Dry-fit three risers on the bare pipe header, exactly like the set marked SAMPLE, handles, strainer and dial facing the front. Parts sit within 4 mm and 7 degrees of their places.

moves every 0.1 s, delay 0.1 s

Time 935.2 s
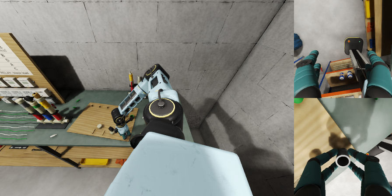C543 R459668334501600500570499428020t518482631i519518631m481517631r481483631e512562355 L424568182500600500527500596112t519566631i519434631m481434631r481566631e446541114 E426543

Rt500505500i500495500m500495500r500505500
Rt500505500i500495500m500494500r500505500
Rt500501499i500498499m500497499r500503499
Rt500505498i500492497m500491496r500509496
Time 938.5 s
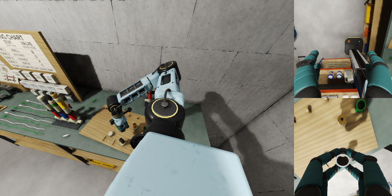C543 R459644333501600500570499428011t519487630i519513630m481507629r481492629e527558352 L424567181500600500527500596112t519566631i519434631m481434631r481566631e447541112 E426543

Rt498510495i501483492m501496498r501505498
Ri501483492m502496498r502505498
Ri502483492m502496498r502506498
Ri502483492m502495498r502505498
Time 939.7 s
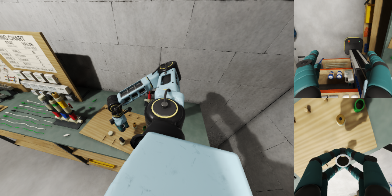C543 R459644334500600500570500428011t519486630i519513630m481508630r481492629e526558353 L424568182500600500527500596112t519566631i519434631m481434631r481566631e446541114 E426543

R529480531500504500500i502483492m502495498r502504498
R537476539500505500500i502483492m502495498r502504498
R541474544501506499500i502483492m502495498r502504499
R542473546501507499500i502483492m502495498r502504499e543497476
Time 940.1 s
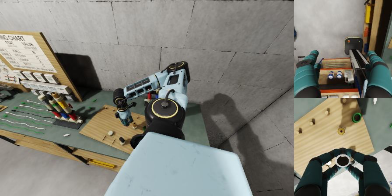C543 R467638343500600500567500425011t519486630i519513630m481508630r481492629e538556349 L424568182500600500527500596112t519566631i519434631m481434631r481566631e446541114 E426543

R542473546501507498500t499511496i502483492m502495498r502504499e539500476
R542472546500507499500i502483492m502495498r502505498e533500477
R542472546500506499500i502483492m502495498r502505498e527501479
R543472546500506499500i502483492m502495498r502505498
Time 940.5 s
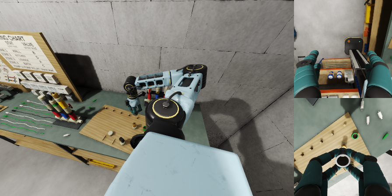C543 R481629359501600500560499420011t519486630i519513630m481508630r481492630e552556341 L424568182500600500527500596112t519566631i519434631m481434631r481566631e445541114 E426543

R543473545501506498500i502483492m502495498r502505498
R543473545501507498500i502483492m502495498r502505498
R543472545501507498500i502483492m502495498r502505498e508499492
R543472545501506499500i502483492m502495498r502505498e505501495
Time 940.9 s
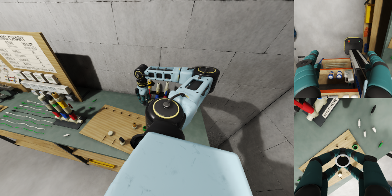C543 R495620375502600500555499416011t519486630i519513630m481508630r481492630e558555335 L424568182500600500527500596112t519566631i519434631m481434631r481566631e445541114 E426543

R543472545501506499500i502483491m502495498r502505498
R544473544501506499500i502483491m502495498r502505498
R544472543501507499500i502483492m502495498r502505498
R545472543501507499500i502483492m502495498r502505498
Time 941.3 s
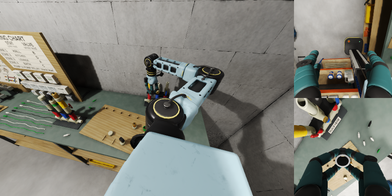C543 R509611390503600500548498412011t519486630i519513630m481508630r481492630e560555334 L424568182500600500527500596112t519566631i519434631m481434631r481566631e445541114 E426543

R545472542501507498500i502483492m502495498r502505498e491496508
R545472542501506498500i502483492m502495498r502505498e486497513
R545473542502506498500i502483492m502495498r502505498
R544476541502506498500i502483492m502495498r502505498
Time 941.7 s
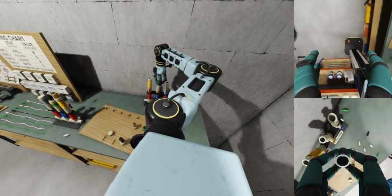C543 R525601404503600500541498409011t519486630i519513630m481508630r481492630e557553337 L424568182500600500527500596112t519566631i519434631m481434631r481566631e445541114 E426543

R537489533502505498500i502483492m502495498r502505498
R527501523501504499500i502483492m502495498r502504498
R515507513i502483492m502495498r502504498
Ri502483492m502495498r502505498
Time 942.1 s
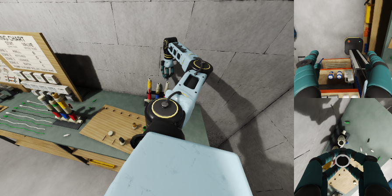C543 R538597416504600500535499407011t519486630i519513630m481508630r481492630e551551342 L424568182500600500527500596112t519566631i519434631m481434631r481566631e445541114 E426543

R502501501i502483492m502495498r502505498
R500499499501500499500i502483492m502495498r502505498
Ri502483492m502495498r502505498
Ri502483492m502495498r502504498
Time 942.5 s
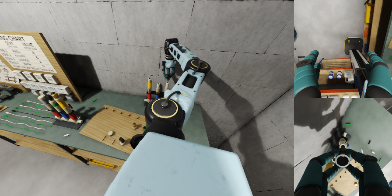C543 R540598418504600500535499406011t519486630i519513630m481508630r481492630e550551343 L424568182500600500527500596112t519566631i519434631m481434631r481566631e445541114 E426543

Ri502483492m502495498r502504498
Ri502483492m502495498r502505498
Ri502483492m502495498r502505498
Ri502483492m502495498r502505498
R500499498i502483492m502495498r502505498
Ri502483492m502495498r502505498
R500499498i502483492m502495498r502505498
Ri502483492m502495498r502505498
Ri502483492m502495498r502505498
Ri502483492m502495498r502505498
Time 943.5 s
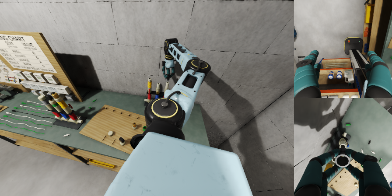C543 R539598418505600501535499406011t519486630i519513630m481508630r481492630e550551343 L424568182500600500527500596112t519566631i519434631m481434631r481566631e445541114 E426543

Ri502483492m502495498r502505498
Ri502483492m502495498r502505498
Ri502483492m502495498r502505498
Ri502483492m502495498r502505498
Ri502483492m502495498r502505498
Ri502483492m502495498r502505498
Ri502483492m502495498r502505498
Ri502483492m502495498r502505498
Ri502483492m502495498r502505498
R501500499i502483492m502495498r502505498
R505504499i502483492m502495498r502505498
R508509500i502483492m502495498r502505498
R509511500i502483492m502495498r502505498
R506510500i502483492m502495498r502505498
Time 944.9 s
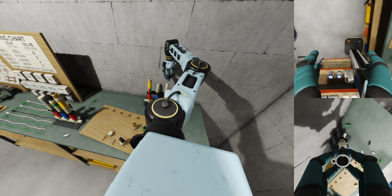C543 R541600418505600500535499406011t519486630i519513630m481508630r481492630e550552342 L424568182500600500527500596112t519566631i519434631m481434631r481566631e445541114 E426543

R503509500i502483492m502495498r502505498
R501508499i502483492m502495498r502505498
R500508499500500500500i502483492m502495498r502505498
R500508498i502483492m502495498r502505498
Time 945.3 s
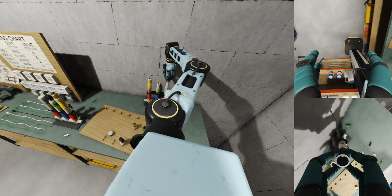C543 R542604418505600501535499406011t519486630i519513630m481508630r481492630e550552342 L424568182500600500527500596112t519566631i519434631m481434631r481566631e445541114 E426543

R501510498i502483492m502495498r502505498
R501511499i502483492m502495498r502505498
R501508499i502483492m502495498r502505498
Ri502483492m502495498r502505498
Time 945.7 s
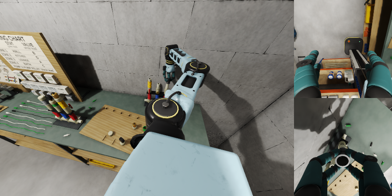C543 R542607418505600500535499406011t519486630i519513630m481508630r481492630e550553342 L424568182500600500527500596112t519566631i519434631m481434631r481566631e445541114 E426543

Ri502483492m502494498r502505498
Ri502483492m502494498r502505498
Ri502483492m502494498r502505498
Ri502483492m502494498r502505498
R500504499i502483492m502494498r502505498
R500512499i502483492m502494497r502505498
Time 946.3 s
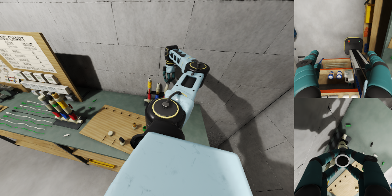C543 R542608418505600500535499406011t519486630i519513630m481508630r481492630e550553342 L424568182500600500527500596112t519566631i519434631m481434631r481566631e445541114 E426543

R500519499i502483492m502494497r502505498e500507501
R500523499i502483492m502495497r502505498e498509500
R501524499i502483492m502495498r502505498e499510500
R500524498i502483492m502495498r502505498
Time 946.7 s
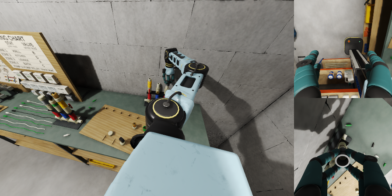C543 R542613419505600500535499406011t519486630i519513630m481508630r481491630e550555343 L424567182500600500527500596112t519566631i519434631m481434631r481566631e445541114 E426543

R500519498500500500500i502483492m502494498r502505498
Ri502483492m502494498r502505498
R500503499i502483492m502494498r502505498
Ri502483492m502494498r502505498
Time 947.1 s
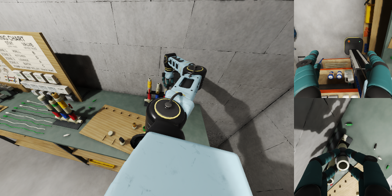C543 R542620418505600500535498406011t519486630i519513630m481508630r481491630e549557343 L424568182500600500527500596112t519566631i519434631m481434631r481566631e445541114 E426543

Ri502483492m502494498r502505498
Ri502483492m502494498r502505498
Rt499509496i502487494m501496498r502504498
Rt500503499i501495498m501499499r501501499
Rt500499500i500501500m500501500r500499500
Rt500497500i500503500m500503500r500497500
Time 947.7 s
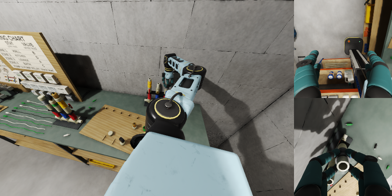C543 R542620418505600500535498406012t519485630i519514630m481508630r481491630e549557343 L424568182500600500527500596112t519566631i519434631m481434631r481566631e445541114 E426543

Rt500495500i500505500m500505500r500495500
Rt499493500i500507500m500513500r500488501
Rt499493500i500507500m500514500r500486501
Rt500497501i500503501m500508501r500491501
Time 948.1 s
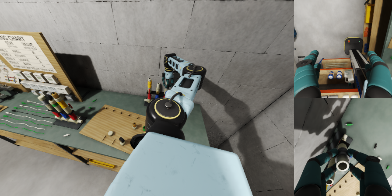C543 R542620418505600500535498406022t519480630i519519630m481514630r481486630e549557343 L424568182500600500527500596112t519566631i519434631m481434631r481566631e445541114 E426543

Rt500501501r500497501
hold
hold
hold
hold
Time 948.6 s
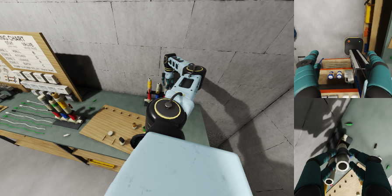C543 R542620418505600500535498406027t519478631i519522631m481522631r481478631e549557343 L424568182500600500527500596112t519566631i519434631m481434631r481566631e445541114 E426543

R501484499
R500468498t500494500i500505500m500505500r500495500
R496453493i500506500m500506500r500494500
R490451487
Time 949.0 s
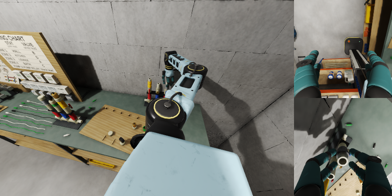C543 R542615418505600500535498406032t519476631i519524631m481524631r481476631e550556342 L424568182500600500527500596112t519566631i519434631m481434631r481566631e445541114 E426543

R480473475e519496485
R470501464500501501500t500499500
R464524457
R462535453
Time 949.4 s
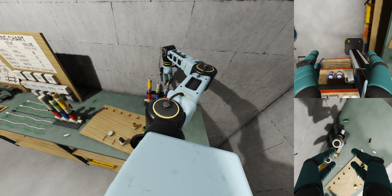C543 R535608411505600501534499406039t519472631i519528631m481528631r481472631e555554339 L424568182500600500527500596112t519566631i519434631m481434631r481566631e445541114 E426543

R462538452499501502500e518509481
R463540451e513509486
R465541452e511508487
R466542451499501502500e508508490
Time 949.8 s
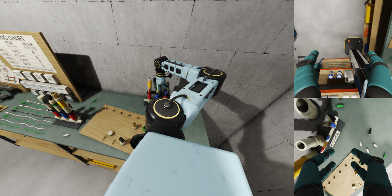C543 R522620395504600501533500406039t519472631i519528631m481528631r481472631e562556332 L424567182500600500527500596112t519566631i519434631m481434631r481566631e445540114 E426543

R467542451
R469542451499501502500
R470542450499501502500e500506499
R471542449e499506501
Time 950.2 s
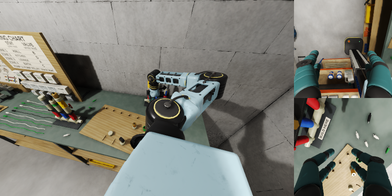C543 R511634380503600501532500405039t519472631i519528631m481528631r481472631e564558330 L424568182500600500527500596112t519566631i519434631m481434631r481566631e445541114 E426543

R472542447e496507504
R475541447499500502500e495505506
R476541447499501502500e492507509
R478541450e484503517
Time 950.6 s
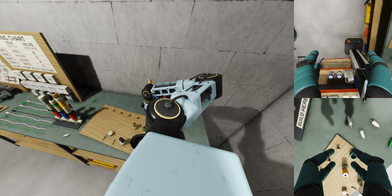C543 R502649362502600501532500405039t519472631i519528631m481528631r481472631e562560331 L424568182500600500527500596112t519566631i519434631m481434631r481566631e445541114 E426543

R483540461e477496524
R489536474e472492527
R495525486500500501500e478492520
hold
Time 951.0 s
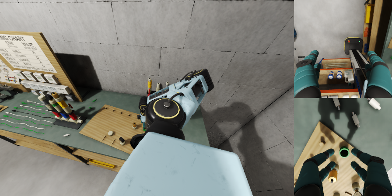C543 R496662350501600500531500405039t519472631i519528631m481528631r481472631e555560338 L424568182500600500527500596112t519566631i519434631m481434631r481566631e445541114 E426543

hold
hold
hold
hold
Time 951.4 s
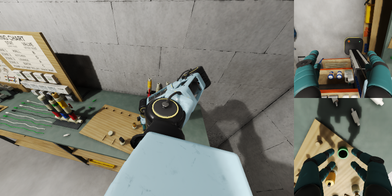C543 R496664349500600500531500405039t519472631i519528631m481528631r481472631e552558341 L424567182500600500527500596112t519566631i519434631m481434631r481566631e445541114 E426543

hold
hold
hold
R500500500
hold
hold
R501500500
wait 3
R500508499t500506500i500495500m500495500r500506500e492499506
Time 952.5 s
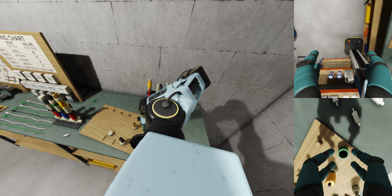C543 R496664350500600500531500405039t519472631i519528631m481528631r481472631e552558341 L424567182500600500527500596112t519566631i519434631m481434631r481566631e445541114 E426543

R500516499499500501500e482496513
R500522499i500495500m500495500e475496517
R501522499t500504499i500495499m500495499r500506499e474498516
R500515499500500500500t500500499i500499500m500499500r500501500e482499511
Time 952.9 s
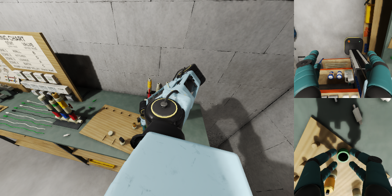C543 R496669349500600499531500405029t519478631i519523631m481523631r481478631e548558344 L424568182500600500527500596112t519566631i519434631m481434631r481566631e445541114 E426543

hold
Rt500499500
Rt500504500i500496500m500496500r500505500
Rt500504501m500495500
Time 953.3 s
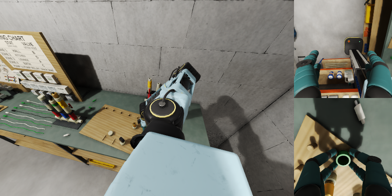C543 R496672349500600499531500405028t519478631i519522631m481522631r481479631e543557347 L424567182500600500527500596112t519566631i519434631m481434631r481566631e445540114 E426543

R501500500t500504500i500495500r500506500
Rt500504500i500496500m500495500r500505500
Rt500505500i500496500m500495500r500505500
Ri500496500m500495500r500505500
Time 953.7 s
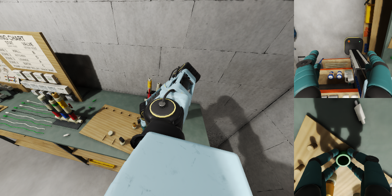C543 R496672349500600499531500405017t519484631i519517631m481516631r481485631e543557347 L424567182500600500527500596112t519566631i519434631m481434631r481566631e445540114 E426543

Ri500495500m500495500r500506500
Rt500502499i500496499m500496499r500504498
Rt500506497i500491496m500490496r500510495
Rt500510495i500485493m500485493r500515492
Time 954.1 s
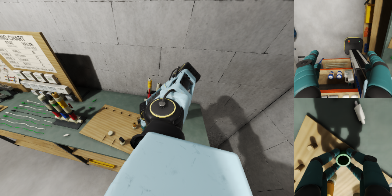C543 R496672349500600500531500405013t519486631i519515631m481514631r481488632e543557347 L424567182500600500527500596112t519566631i519434631m481434631r481566631e445540114 E426543

R501498499t500510496i500485493m500485493r500515493
R501488499m500489495r500512495
R501477499m500493497r500509497e514489493
R501469499m500496498r500504498
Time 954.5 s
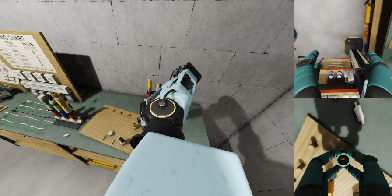C543 R496670349500600499531500405011t520487630i519515631m481506628r481495628e544557346 L424567182500600500527500596112t519566631i519434631m481434631r481566631e445541114 E426543

R501469499m500497499
R500478500
hold
hold
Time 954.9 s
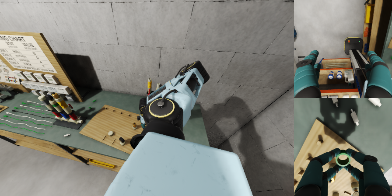C543 R496662349500600500531500405011t520487630i519515631m481507628r481495628e550554343 L424568182500600500527500596112t519566631i519434631m481434631r481566631e445541114 E426543

hold
Ri500484493r500504499
hold
R503494505
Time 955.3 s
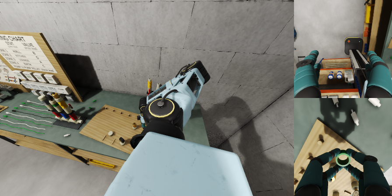C543 R496662349500600499531500405011t520487630i519514631m481507628r481495628e550553342 L424568182500600500527500596112t519566631i519434631m481434631r481566631e445541114 E426543

R507485516
R511475529500500499500
R515466541500499498500
R517460547500499498500i501483492m501497498r501504498e514493487
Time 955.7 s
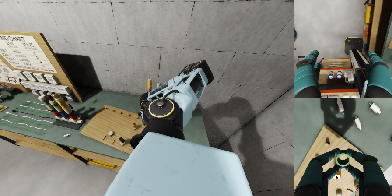C543 R498656356500600499531499405011t520487630i519514631m481507629r481495629e553552341 L424568182500600500527500596112t519566631i519434631m481434631r481566631e445541114 E426543

R518457550500499498500e514495487
R518456551501499498500i501483492m501497499r501503498e509496491
R519455552501499497500e505498495
R519455552t498510496i501483492m501497499r501503499
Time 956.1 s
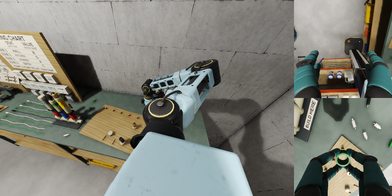C543 R504641373503600500532499405011t520487630i519514630m481507628r481494629e557549336 L424567182500600500527500596112t519566631i519434631m481434631r481566631e445541114 E426543

R518455551500499498500i501483492m501497499r501503499
R518456551500499498500i501483492m501498499r501503499
R518456552501499497500i501483492m501498499r501503499
R518456552i501483492m501498499r501503499e485501513
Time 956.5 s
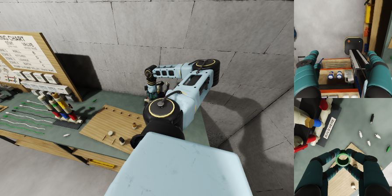C543 R510627390505600499533498406011t519487630i519514630m481507629r481494629e557548337 L424568182500600500527500596112t519566631i519434631m481434631r481566631e445541114 E426543

R518456552501499497500i501483492m501497499r501503499e481504516
R518457553501499497500i501483492m502498499r502503499
R518457553501499497500i501483492m502498499r502503499
R517468547i502483491m502498499r502503499
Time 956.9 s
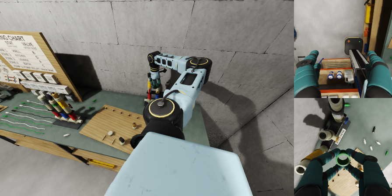C543 R516612408508600500534497406011t519487630i519514630m481507629r481494629e551549341 L424567182500600500527500596112t519566631i519434631m481434631r481566631e445541114 E426543

R513486537501500498500i502483491m502498499r502502499
R509500524i502483491m502498499r502502499
R505504513i502483492m502498499r502502499
Ri502483492m502498499r502502499
